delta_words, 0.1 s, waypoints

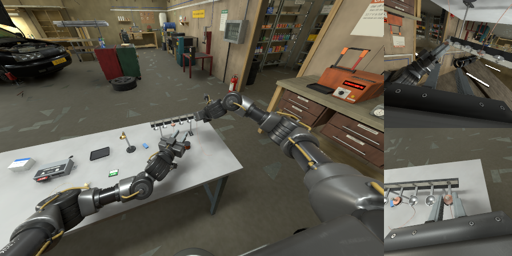R 34 450 631, -38 67 64, 86 0 51, 21. L -52 432 466, 38 -1 93, -93 0 38, 36. Base. Camera 624, 0 65 76, 100 0 0

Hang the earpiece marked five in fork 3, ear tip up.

R down 7 away 2 ccw 1 close 3 L right 0 tipaway 0 B500500500
